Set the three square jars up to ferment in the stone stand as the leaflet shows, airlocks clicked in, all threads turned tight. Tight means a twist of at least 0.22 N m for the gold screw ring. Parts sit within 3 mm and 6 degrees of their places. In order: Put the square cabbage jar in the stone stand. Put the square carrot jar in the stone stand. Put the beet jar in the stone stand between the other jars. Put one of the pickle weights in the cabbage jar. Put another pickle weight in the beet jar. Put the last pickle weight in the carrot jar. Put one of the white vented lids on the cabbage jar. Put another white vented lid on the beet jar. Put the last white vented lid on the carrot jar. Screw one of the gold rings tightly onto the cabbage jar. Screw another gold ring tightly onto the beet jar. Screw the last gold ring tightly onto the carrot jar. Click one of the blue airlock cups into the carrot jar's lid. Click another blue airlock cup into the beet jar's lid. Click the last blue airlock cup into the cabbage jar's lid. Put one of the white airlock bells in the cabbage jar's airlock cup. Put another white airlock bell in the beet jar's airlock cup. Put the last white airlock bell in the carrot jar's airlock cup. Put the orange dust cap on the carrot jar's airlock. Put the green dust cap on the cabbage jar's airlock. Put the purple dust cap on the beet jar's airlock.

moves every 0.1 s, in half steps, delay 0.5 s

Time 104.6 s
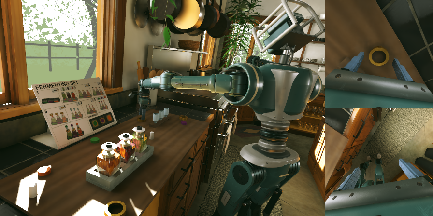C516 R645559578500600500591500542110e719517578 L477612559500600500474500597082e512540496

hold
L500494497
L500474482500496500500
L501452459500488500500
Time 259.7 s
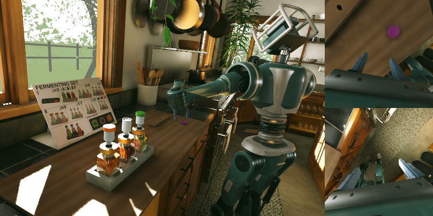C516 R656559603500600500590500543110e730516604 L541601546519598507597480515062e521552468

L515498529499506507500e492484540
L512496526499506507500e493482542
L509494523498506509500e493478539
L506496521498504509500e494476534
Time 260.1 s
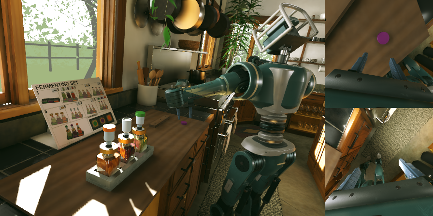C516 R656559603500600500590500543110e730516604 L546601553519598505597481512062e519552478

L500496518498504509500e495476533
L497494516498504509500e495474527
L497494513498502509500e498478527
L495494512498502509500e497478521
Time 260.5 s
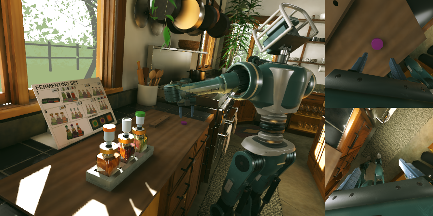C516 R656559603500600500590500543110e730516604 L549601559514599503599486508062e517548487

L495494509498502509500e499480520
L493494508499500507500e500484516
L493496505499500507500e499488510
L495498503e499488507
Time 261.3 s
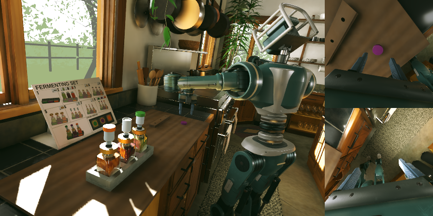C516 R656559603500600500590500543110e730516604 L547599564501600500600499505062e516539497

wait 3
L500526500
L499552502
L499564502
L500560500
L501546498
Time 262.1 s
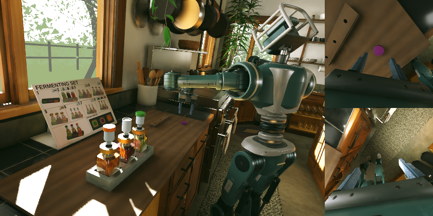C516 R656559603500600500590500543110e730516604 L547598565500600500600500505062e516538497

L501530498500500500467
L500516500
hold
hold
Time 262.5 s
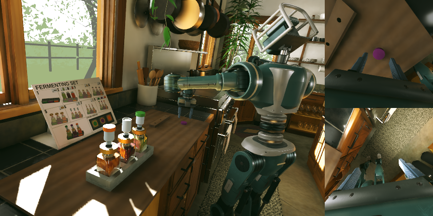C516 R656559603500600500590500543110e730516604 L547609565500600500600500505062e517542498

hold
hold
L498494499
L498468499
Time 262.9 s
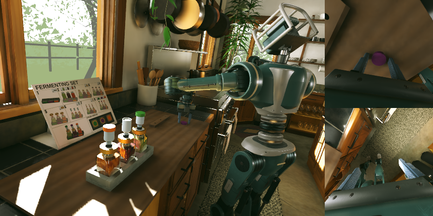C516 R656559603500600500590500543110e730516604 L547615565500600500600500505046e517544499

L497436495
L489406482
L481394467499500502500
L470402445499498502500
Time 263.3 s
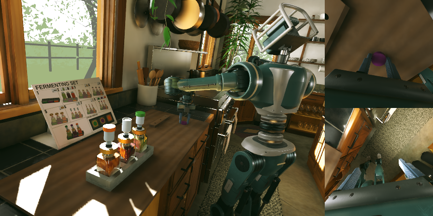C516 R656559603500600500590500543110e730516604 L547615565500600500600500505039e517544498

L459418425
L449438409498498499500
L446456400498496499500
L444468396498494499500
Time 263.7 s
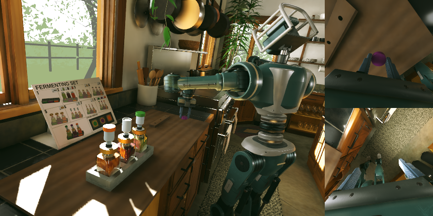C516 R656559603500600500590500543110e730516604 L545599562500600500600500505039e515537493

L444470394
L444472394500496500500
L443472395499494502500e554484391
L441472394499494502500e561492405
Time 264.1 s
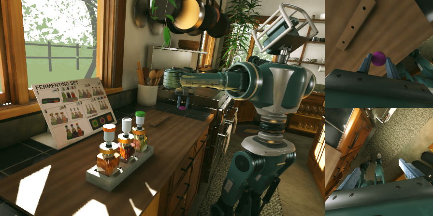C516 R656559603500600500590500543110e730516603 L536583545500600500600500507039e516530470

L443472395498496499500
L441470394498496499500
L443470395499494502500
L443472395499494502500e555498452
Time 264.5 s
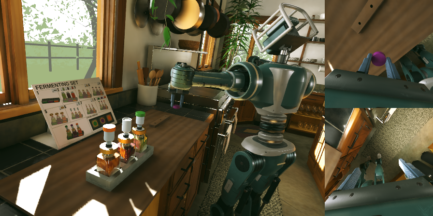C516 R656559603500600500590500543110e730516603 L524576522500600501599500511039e526525445

L443472395499494502500e550500461
L443472395500494500500e542486470
L443472395500494500500e535476478
L443474395e530468484
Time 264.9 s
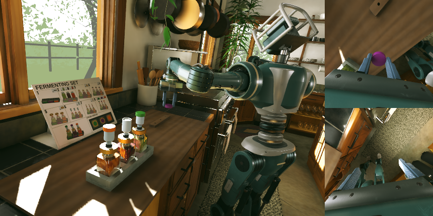C516 R656559603500600500590500543110e730516603 L512570499500600500599500514039e540523429

L443474395497496500500e525466490
L443470395499494502500
L443472395499494502500
L441474394
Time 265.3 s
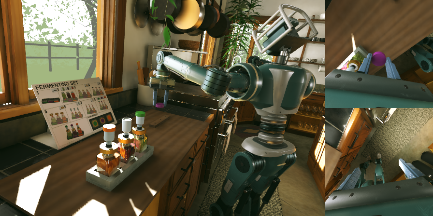C516 R656559603500600500590500543110e730515604 L500563476500600501598500519039e550521421

L441482397497496500500e484476515
L446498403e479480519
L451516416499498502500
L466536442499498502500
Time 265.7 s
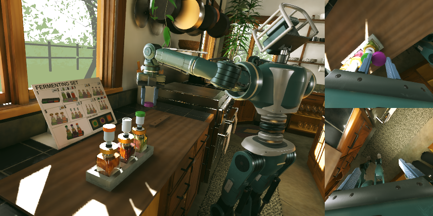C516 R657559603500600500590500543110e730516603 L488557453500600501598500522039e553515420

L482544472
L492530493
L497510500
hold
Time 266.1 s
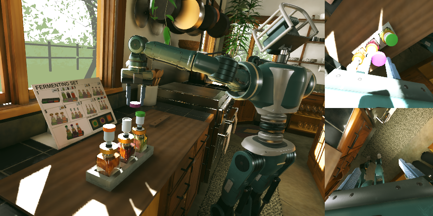C516 R656559603500600500590500543110e730516603 L476555431500600500597500525039e548513424

hold
hold
hold
hold
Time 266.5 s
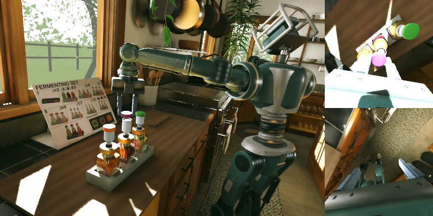C516 R656559603500600500590500543110e730516603 L473562425500600500597500525039e547514424

L500500503
L500504506
L501506508
L502506510
L502504510
L501506508
L500508506
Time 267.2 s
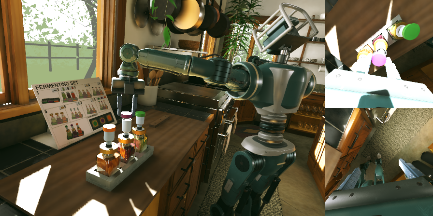C516 R656559603500600500590500543110e730516604 L473562425500600500597500525039e547514424

L500512503
L500512500
L500510500
L500510500
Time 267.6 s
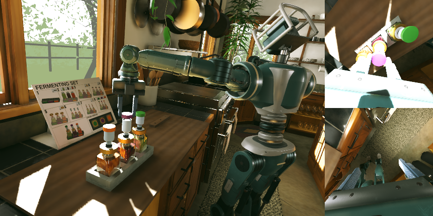C516 R656559603500600500590500543110e730516604 L473563427500600500597500525039e547515424

L500512500
L500512500
L500512500
L500508500
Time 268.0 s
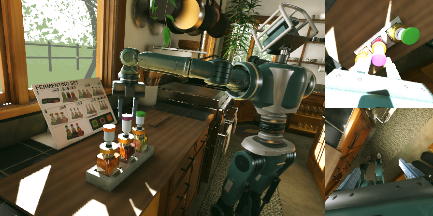C516 R656559603500600500590500543110e730516604 L473565428500600500597500525039e547515424

L500500500
hold
hold
hold
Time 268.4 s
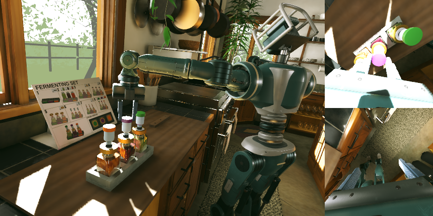C516 R656559603500600500590500543110e730516604 L473568428500600500597500525039e548516424

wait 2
L498500499500500500513
hold
L500500500
hold
L501498498
L504478493500498500500
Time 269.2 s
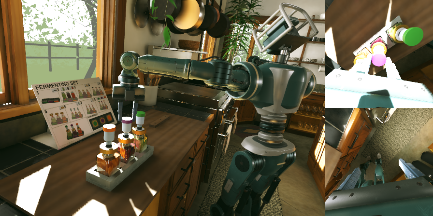C516 R656559603500600500590500543110e730516603 L473568428500600500597500525039e548516424

L507456482500496500500
L522458450500486500500
L538476416500476500500
L545494396500468500500
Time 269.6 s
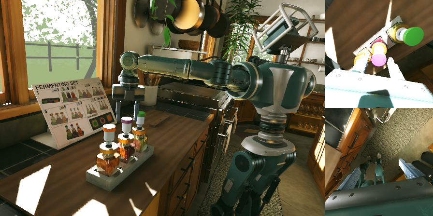C516 R656559603500600500590500543110e730516603 L473568428500600500597500525052e548516424

L545506396500466500518e532508478
L542510402500468500500
L539508409500472500500
L530506428500480500500
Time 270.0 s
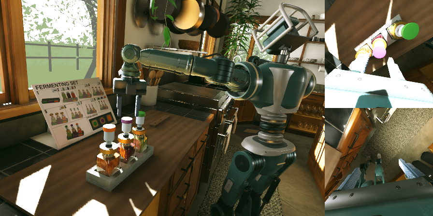C516 R656559603500600500590500543110e730516604 L477560420500600500595500532052e552512421

L523506449500486500500
L514504472
L504500490
hold
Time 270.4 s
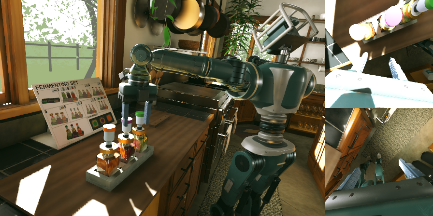C516 R656559603500600500590500543110e730516603 L486562398500600500584500554070e559514417

L499500502498500499500
hold
L500500500
hold
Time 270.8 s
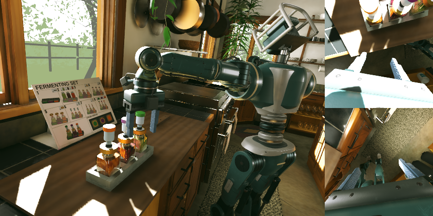C516 R656559603500600500590500543110e730516603 L491562389500600501579500561070e560514417

hold
hold
hold
hold
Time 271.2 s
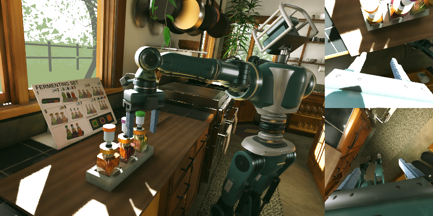C516 R656559603500600500590500543110e730516603 L491562389500600500579500561070e559514417

hold
hold
hold
hold
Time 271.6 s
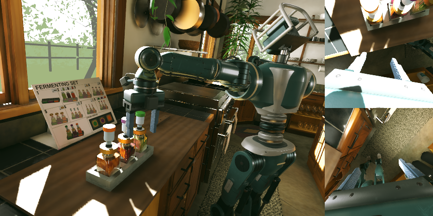C516 R656559603500600500590500543110e730516603 L491562389500600500579500561070e559514417

hold
hold
hold
hold
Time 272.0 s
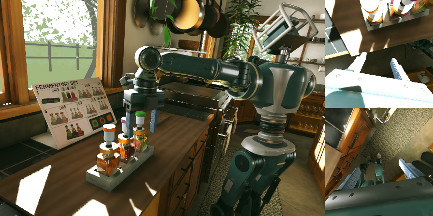C516 R656559603500600500590500543110e730516603 L491562389500600500579500561070e559514417

done
